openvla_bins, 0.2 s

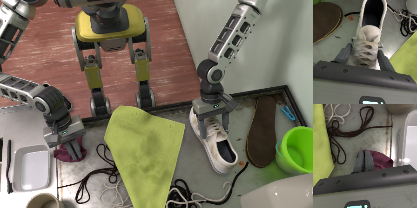R -253 160 844, 20 82 53, -90 37 -23, 5. L 185 87 857, 15 86 49, -95 26 -17, 69. Camera 1741, 4 -45 -89

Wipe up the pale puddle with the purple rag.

134 125 128 128 128 128 16 128 128 128 128 128 128 138
